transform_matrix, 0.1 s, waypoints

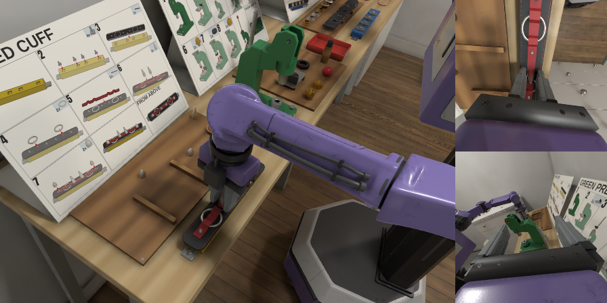R 563 -84 276, 2 100 -7, 98 -3 -22, 94. L 426 483 51, 0 0 -100, -97 24 0, 22. Camera 303 857 574, 23 -67 -71, -91 -41 10
right matrix: 0.217 0.976 0.018 0.563 0.065 -0.033 0.997 -0.084 0.974 -0.216 -0.070 0.276; gripper: 0.094
left matrix: -0.242 -0.970 -0.004 0.426 -0.970 0.242 0.001 0.483 0.000 0.004 -1.000 0.051; gripper: 0.022

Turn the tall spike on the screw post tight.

left matrix: 0.130 -0.992 -0.004 0.426 -0.992 -0.130 -0.001 0.483 0.000 0.004 -1.000 0.051
